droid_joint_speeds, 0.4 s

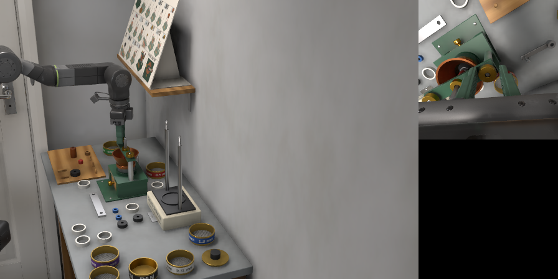R joints 48 36 58 0 86 -148, 389 -471 169, 0 0 -100, 99 17 0, 35. Torso joints 273. Base. Camera -1303 -1129 989, 89 18 -42, 21 -98 2

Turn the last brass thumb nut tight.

[0.00, 0.00, 0.00, 0.00, 0.00, 0.01, 0.72, 0.000, 0.000, 0.000, 0.000]
